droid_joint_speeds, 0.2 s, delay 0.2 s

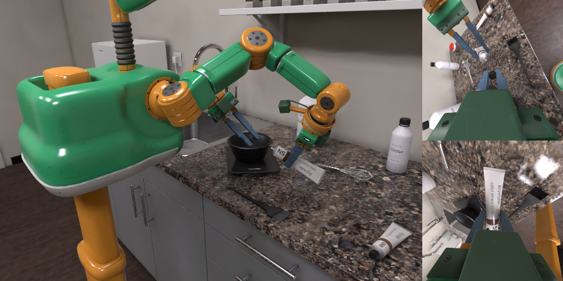R joints 118 0 123 94 76 89 166, 364 -254 125, 16 53 -83, -90 -27 -35, 33. L joints 50 -7 -57 118 -147 99 152, 317 -154 165, 34 -60 -72, -80 21 -56, 16. Torso joints 873. Camera -282 -721 493, 58 72 -37, 77 -64 -4

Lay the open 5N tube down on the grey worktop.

[-0.12, -0.49, -0.02, 0.19, 0.06, -0.42, -0.01, 0.60, 0.24, 0.34, -0.16, -0.03, 0.65, 0.24, 0.05, 0.81, 0.005]
